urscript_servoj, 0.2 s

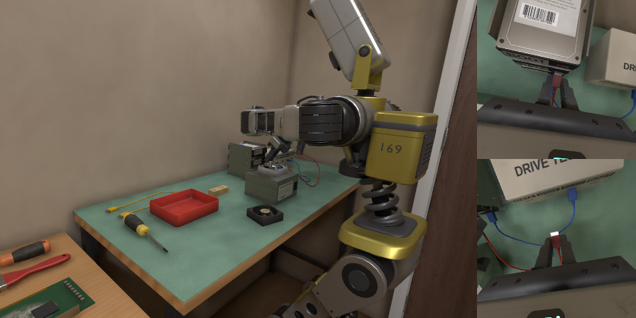R joints 97 74 -96 115 -93 82 38, 414 -324 936, 16 2 -99, 7 -100 -1, 17. L joints 84 -16 -92 72 -128 89 93, 467 -158 911, 54 4 -84, 6 -100 -1, 17. Torso joints 380. Base. Camera -234 774 1184, 67 -70 -23, -71 -70 5
servoj([1.6843, 1.2876, -1.6727, 2.0089, -1.6315, 1.4342, 0.6601]) # right
rq_move(216) # right
servoj([1.4579, -0.2793, -1.6140, 1.2632, -2.2416, 1.5591, 1.6238]) # left
rq_move(216) # left
set_torso([0.380])
set_base([0.000, 0.000, 0.0000])

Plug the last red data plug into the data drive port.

servoj([1.6822, 1.2840, -1.6738, 2.0016, -1.6306, 1.4325, 0.6566]) # right
rq_move(255) # right
servoj([1.4579, -0.2767, -1.6265, 1.2395, -2.2683, 1.5280, 1.6161]) # left
rq_move(255) # left
set_base([0.000, 0.000, -0.0001])
